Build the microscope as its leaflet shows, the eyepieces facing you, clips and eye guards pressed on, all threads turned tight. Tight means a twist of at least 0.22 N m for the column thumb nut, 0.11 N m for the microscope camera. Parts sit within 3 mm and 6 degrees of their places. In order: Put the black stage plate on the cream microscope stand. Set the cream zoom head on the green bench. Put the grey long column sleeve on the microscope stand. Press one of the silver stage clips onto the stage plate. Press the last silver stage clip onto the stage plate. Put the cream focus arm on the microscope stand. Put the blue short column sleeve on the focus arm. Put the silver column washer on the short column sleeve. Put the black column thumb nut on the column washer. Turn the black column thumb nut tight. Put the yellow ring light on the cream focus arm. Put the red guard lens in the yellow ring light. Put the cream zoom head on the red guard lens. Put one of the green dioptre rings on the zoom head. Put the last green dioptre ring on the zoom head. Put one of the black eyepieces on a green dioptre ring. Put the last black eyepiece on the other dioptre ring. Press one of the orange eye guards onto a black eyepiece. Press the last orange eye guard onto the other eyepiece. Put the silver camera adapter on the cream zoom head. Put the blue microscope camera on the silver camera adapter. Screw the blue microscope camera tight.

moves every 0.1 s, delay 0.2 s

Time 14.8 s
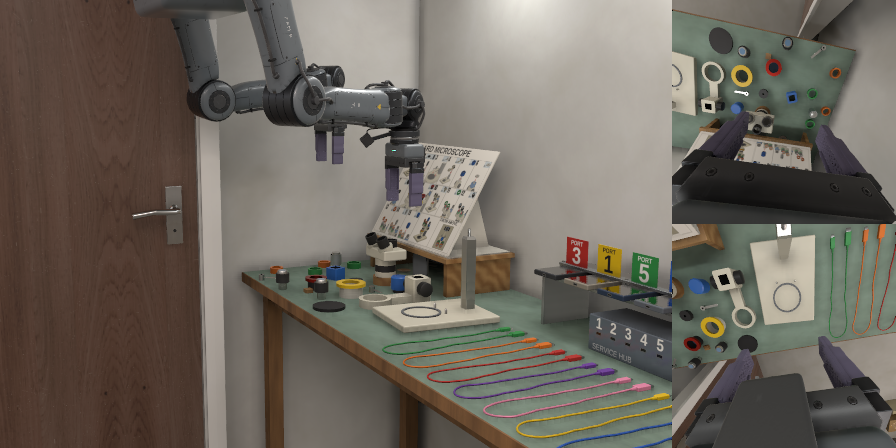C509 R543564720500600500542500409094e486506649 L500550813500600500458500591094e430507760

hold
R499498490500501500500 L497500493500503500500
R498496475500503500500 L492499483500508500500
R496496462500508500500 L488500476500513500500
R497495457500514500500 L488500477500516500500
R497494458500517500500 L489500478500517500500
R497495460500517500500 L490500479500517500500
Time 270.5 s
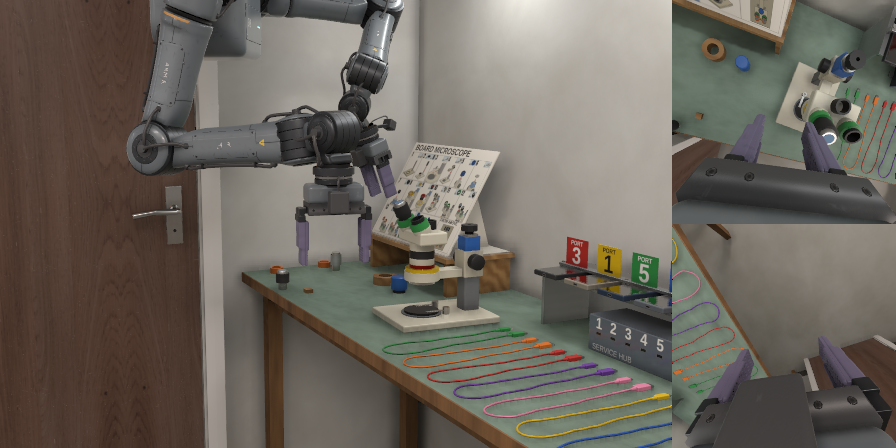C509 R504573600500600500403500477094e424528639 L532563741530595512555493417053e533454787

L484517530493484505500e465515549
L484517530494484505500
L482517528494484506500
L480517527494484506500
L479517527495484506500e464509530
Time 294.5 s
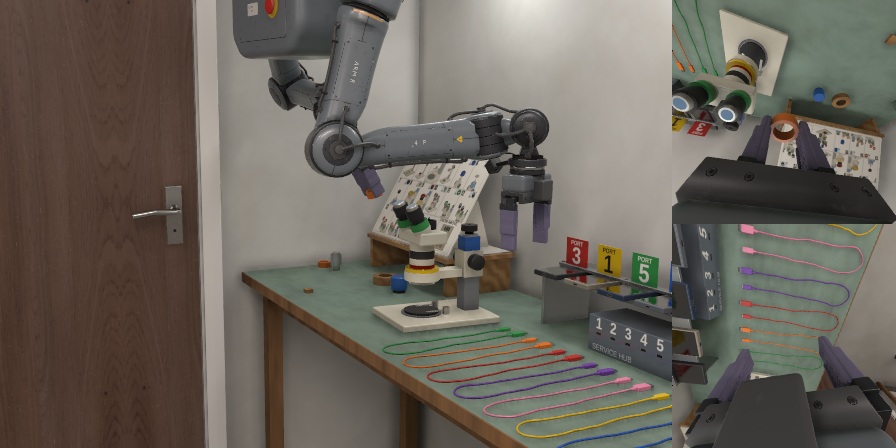C509 R593573637500600500429500430094e504528628 L529560737547586521456502590036e477502809

L515506477e522511479
L510513490501501499500e516502491
L506514499
L502509502
hold
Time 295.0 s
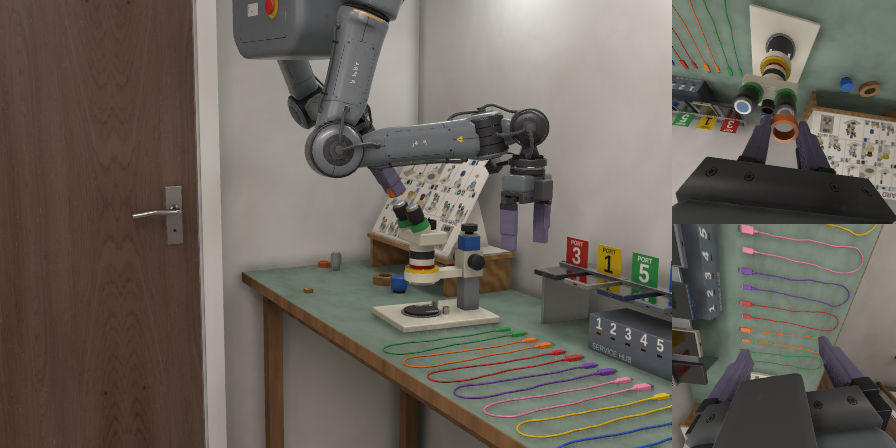C509 R593573636500600500429500430094e504528628 L539559722553582522462499593036e489511795

hold
L500500500
hold
L500501500
L499502500
L500504500
L501505500
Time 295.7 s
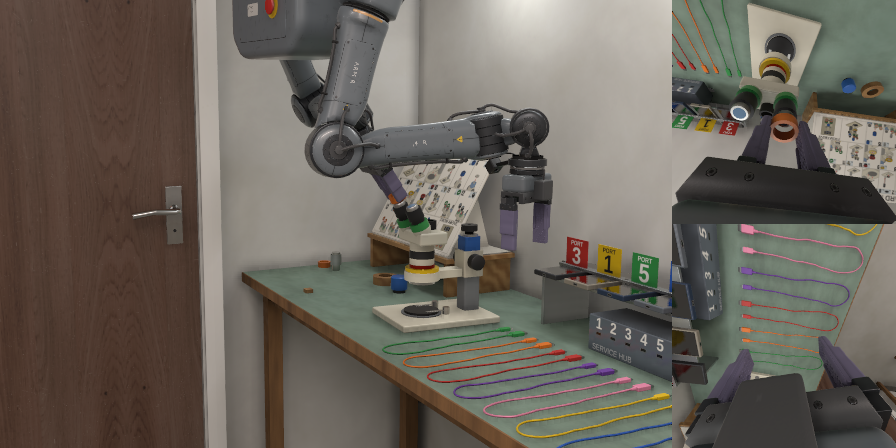C509 R593573637500600500429500430094e504528628 L540562722553582522462499593036e491511796

L502505501
L502505501
L502504501
L502503500
L502504501
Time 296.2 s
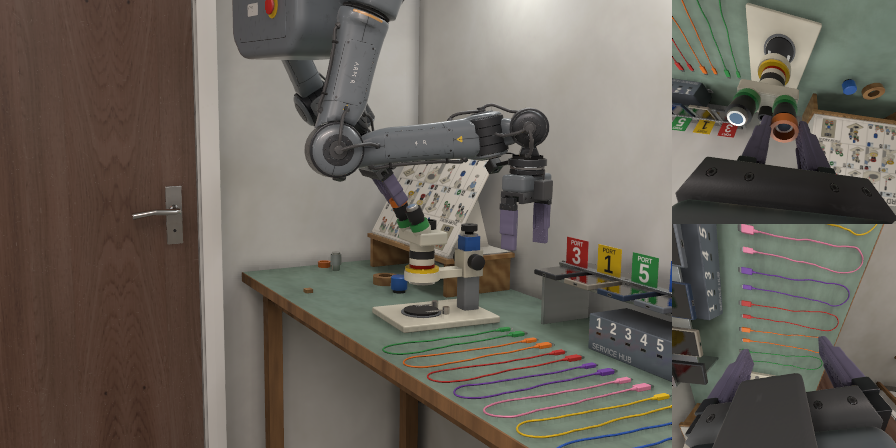C509 R593573637500600500429500430094e504528628 L540564722553582522462499593036e493510796

L502505501
L503506501
L503508502
L504509502
L505510502
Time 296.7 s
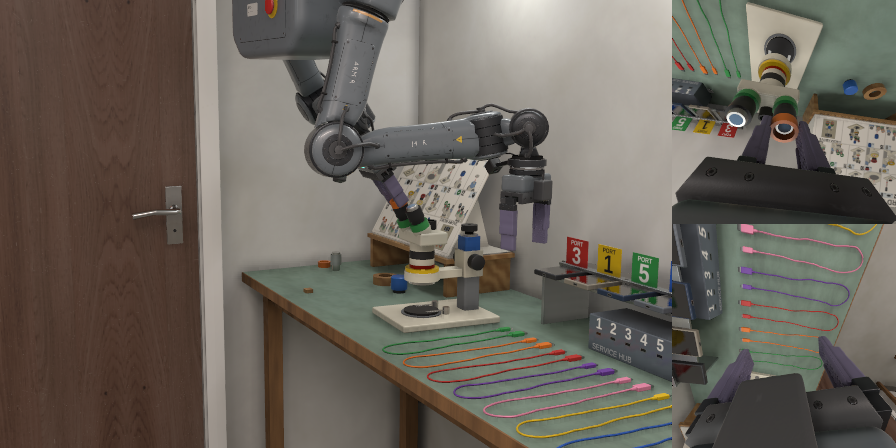C509 R593573637500600500429500430094e504528628 L541564722553582522463500593036e493509796

hold
L504509502500500501500
hold
hold
L503506501
L502504501
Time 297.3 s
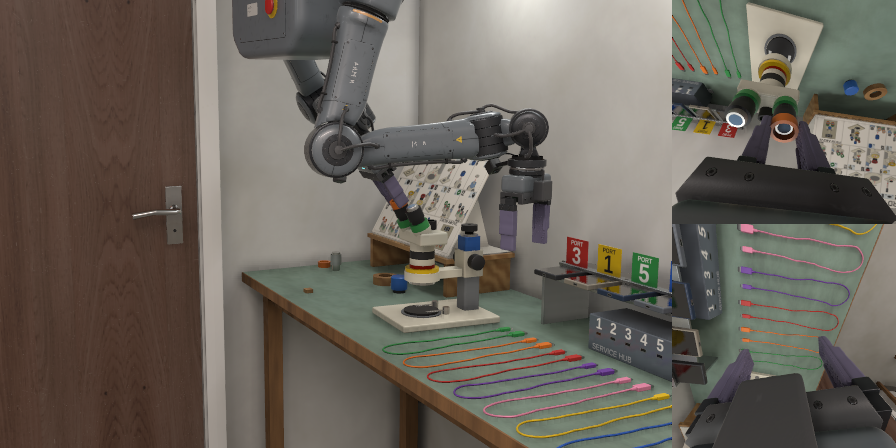C509 R593573637500600500429500430094e504528628 L541565722553582521463500593036e494509796

L501500501
L499498500
L499498500
hold
L500500500
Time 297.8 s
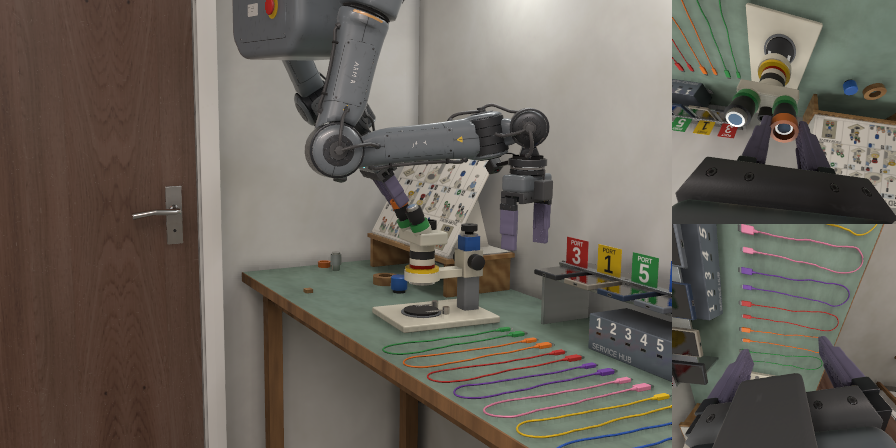C509 R593573637500600500429500430094e504528628 L541564722553582522463499593036e492510796

L501502500
hold
hold
L500501500500500500519
hold
hold
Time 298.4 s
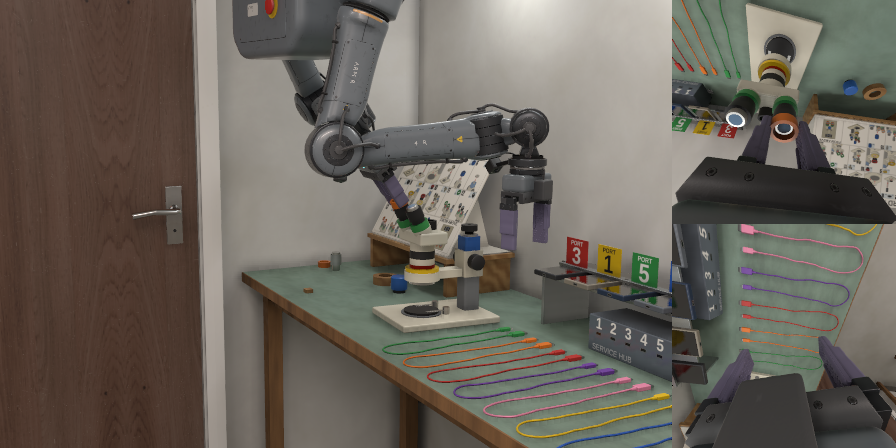C509 R593573637500600500429500430094e504528628 L541565722553582522463499593036e493509796

hold
hold
hold
L500498500
L498488497500499499500
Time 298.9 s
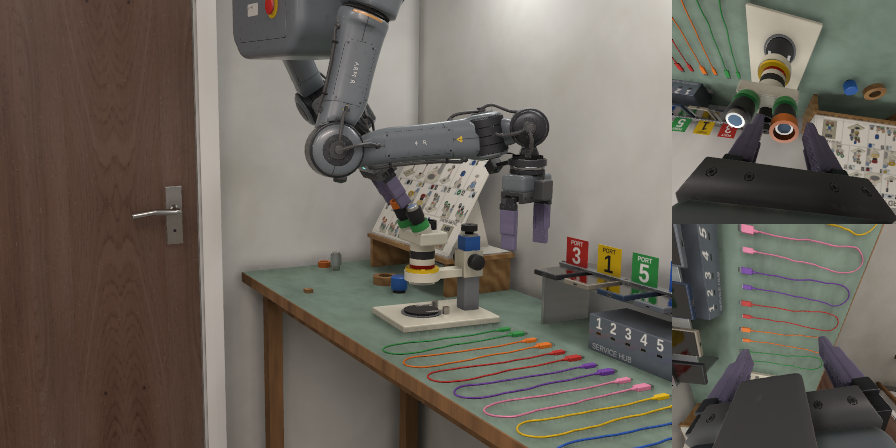C509 R593573637500600500429500430094e504528628 L541565722553582522463499593055e493509796

L499478495499499498500
L511472495499498497500
L526471498499495495500
L537470502498493494500
L541470508498492494500
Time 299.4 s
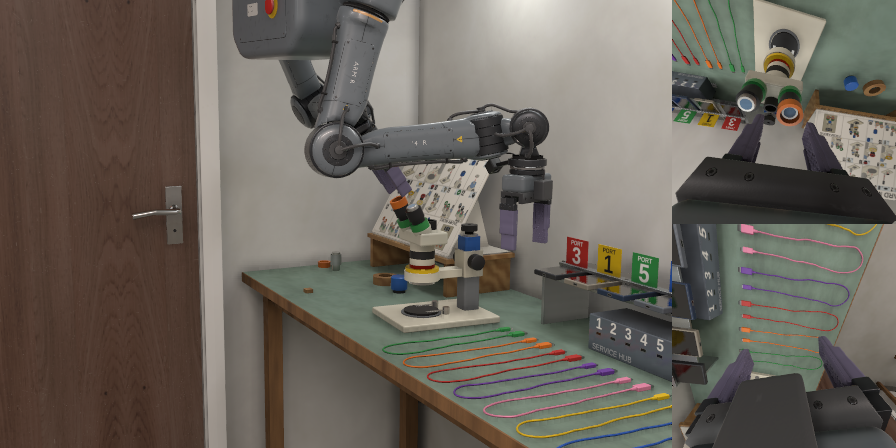C509 R593573637500600500429500430094e504528628 L542556721554581522461501592055e490512795

L540471516498491495500
L539474523497489496500
L536478531497487497500
L531482537498487499500
L525489544497486500500
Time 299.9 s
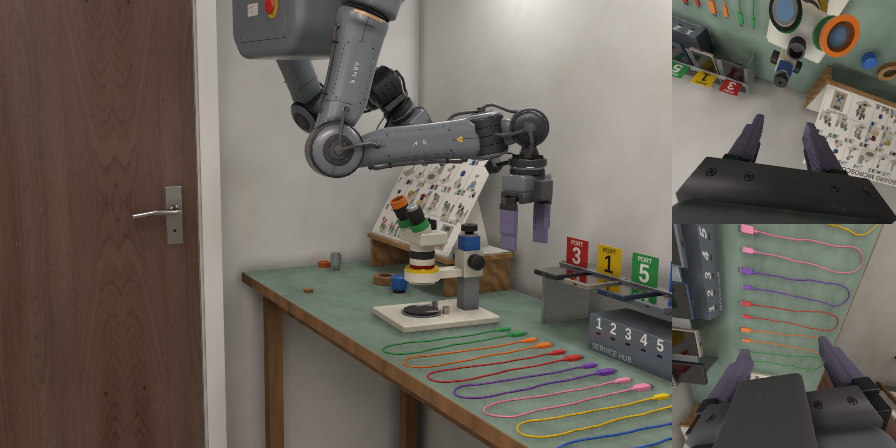C509 R593573637500600500429500430094e504528628 L564541727557577528446509584055e491515790

L519496548497485501500
L512503551497485503500
L507509551496486504500
L501514551496486504500
L496517550496487504500
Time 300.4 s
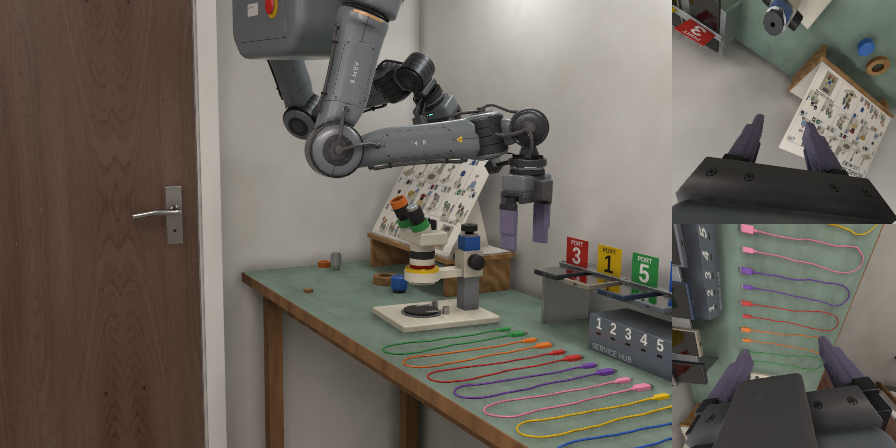C509 R593573637500600500429500430094e504528628 L577536752546580538425512565055e485518787

L492521548496487504500
L488524546496487505500
L485525545496488505500
L482527543496489504500
L480528541496489504500
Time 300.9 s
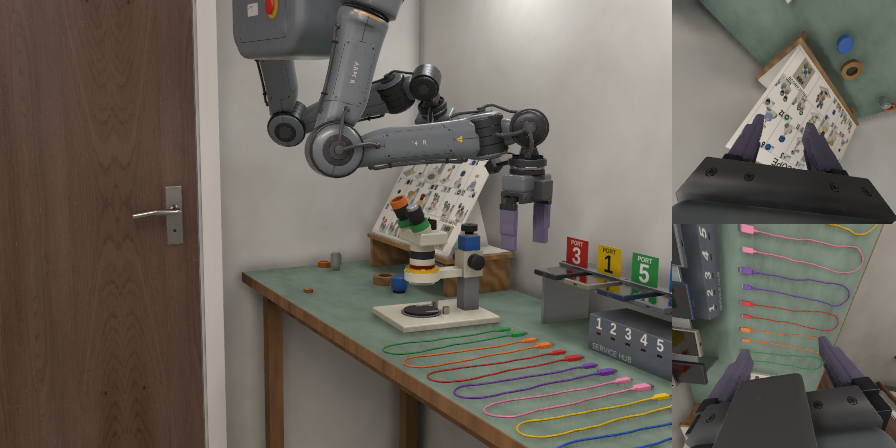C509 R593573637500600500429500430094e504528628 L574546779529587540410510543055e475522783

L478528539496489504500
L476528537496489503500
L474528536497489503500
L472529535497489503500
L472528534497490503500
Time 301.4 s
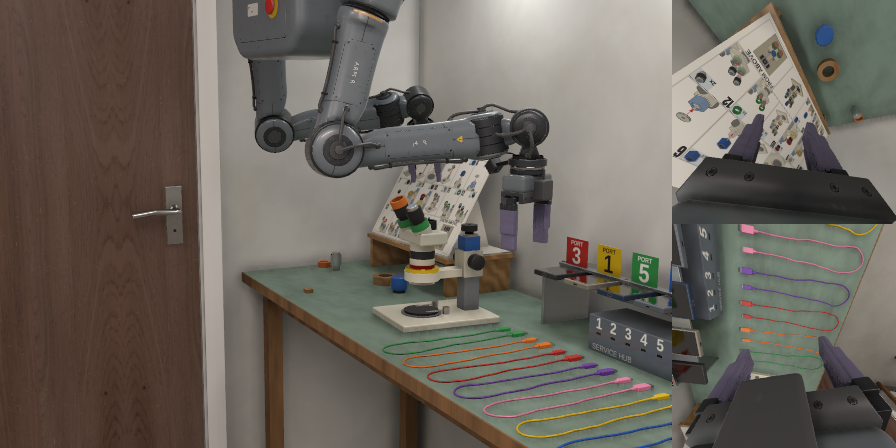C509 R593573637500600500429500430094e504528628 L563562802514592537403506523055e466526776

L470528532497490503500
L469527532497489502500
L467527532498489502500
L466527531499489502500
L465526530499490501500
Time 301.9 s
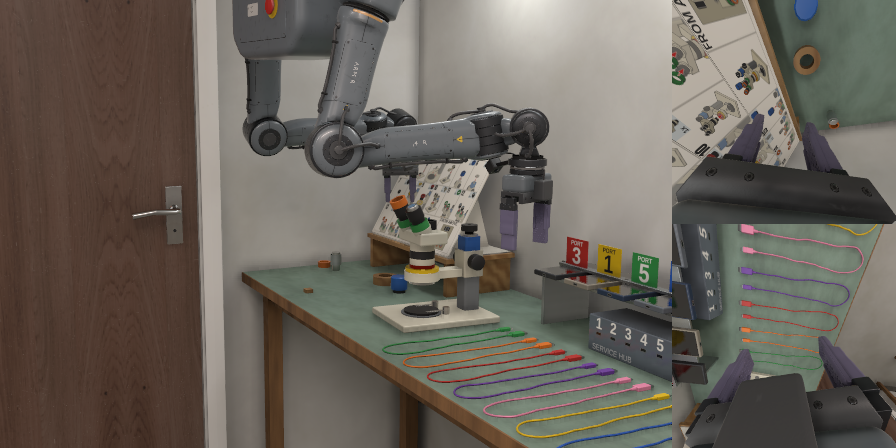C509 R593573637500600500429500430094e504528628 L546577820502595532400501502055e461527770

L465525530499490501500
L464523529500490501500
L463522530501489500500e493499503
L461521529501489500500
L460519529501490500500
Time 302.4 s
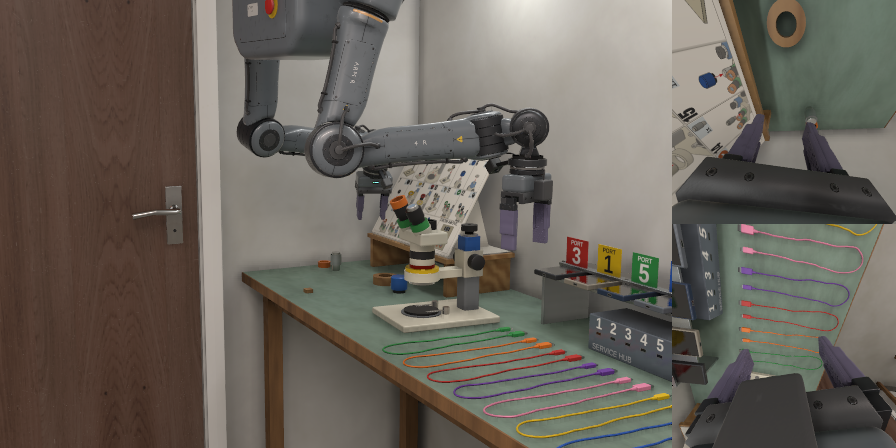C509 R593573637500600500429500430094e504528628 L527592837493595529402498482055e459528768

L463517527502491500500
L466515524502491500500
L472514521502493500500
L478515518502495500500
L483520515502497501500
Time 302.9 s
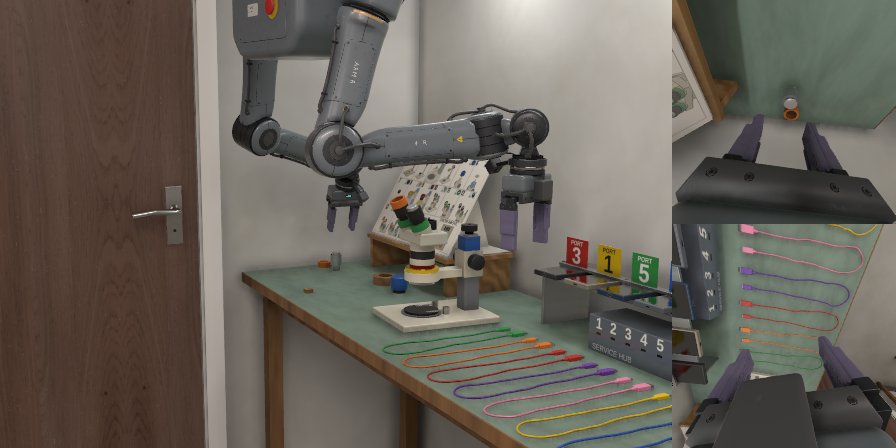C509 R593573637500600500429500430094e504528628 L506602853488595530407499463055e456527770

L489526513501498501500
L493529512
L495530510
L496526508
L497518506
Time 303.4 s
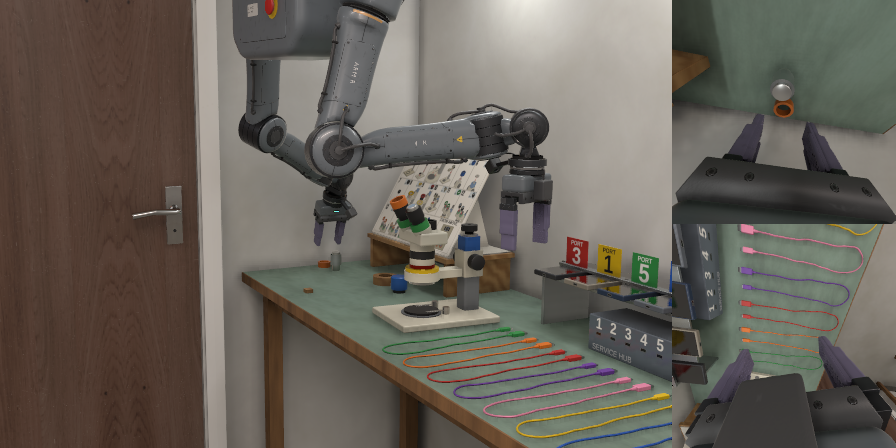C509 R593573637500600500429500430094e504528628 L498615861485594531409499458055e460526776

L499509503
hold
hold
L500500500
L500502500
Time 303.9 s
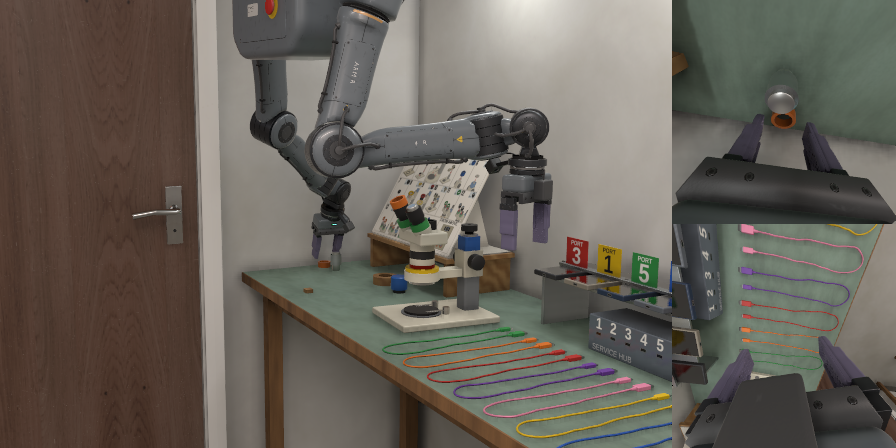C509 R593573637500600500429500430094e504528628 L496623864485594531409499458055e466524781

L499508503
L498514505500500499500
L498515506
L498513504
L499507502
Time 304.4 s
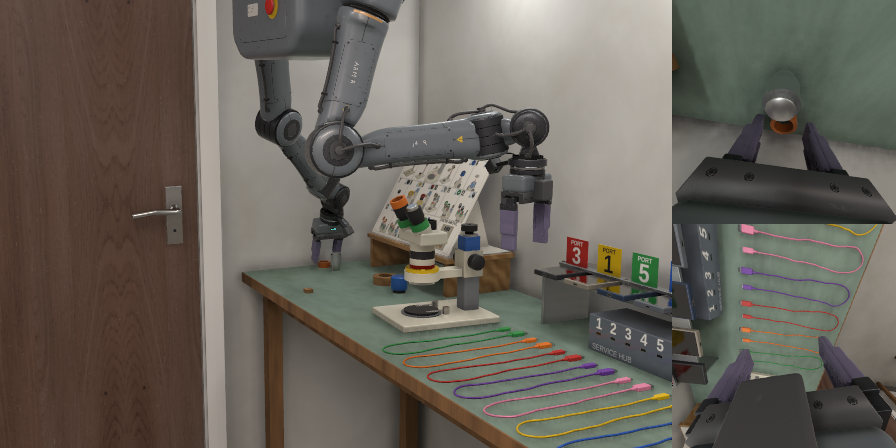C509 R593573637500600500429500430094e504528628 L496628866486594531409500458055e469523783

hold
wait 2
L500500500500500500460
L500500500500500500460
L500500500500500500460
hold
